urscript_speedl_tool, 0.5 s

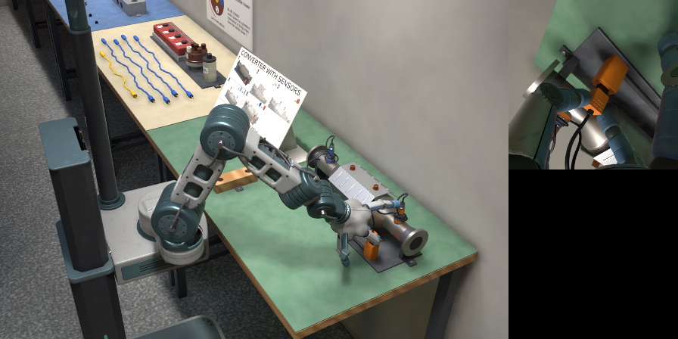R 311 1024 1175, 60 72 35, -49 -1 87, 17, tips 0 -17 158, 102 0 153, 0 20 158, -102 0 154. Base. Camera 1118, 0 57 82, 100 0 0

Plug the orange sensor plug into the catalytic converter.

speedl(in_tool([-0.003, -0.001, 0.009, -0.02, 0.01, -0.01]), a=5)
rq_move(251)
set_thumb([0.000, 0.000, 0.000])
set_index([0.000, 0.000, 0.000])
set_middle([0.000, 0.000, 0.000])
set_ring([0.000, 0.000, 0.000])
set_base([0.000, 0.000, 0.000])
